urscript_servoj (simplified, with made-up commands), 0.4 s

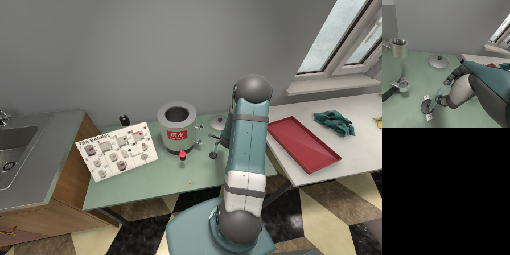R joints 27 44 127 -32 30, 512 -201 204, 25 21 -95, 63 -77 0, 19, tips 15 23 124, 15 71 125, 6 43 74. Torso joints 832. Base. Camera 15 148 990, 63 -21 -75, -32 -95 0
servoj([0.4788, 0.7734, 2.2079, -0.5536, 0.5192])
rq_move(204)
set_thumb([0.015, 0.023, 0.124])
set_index([0.015, 0.071, 0.125])
set_middle([0.006, 0.043, 0.074])
set_torso([0.832])
set_base([0.000, 0.000, 0.0000])

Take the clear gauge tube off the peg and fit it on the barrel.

servoj([0.4755, 0.8104, 2.1924, -0.5765, 0.5218])
rq_move(203)
set_base([0.000, 0.000, 0.0003])
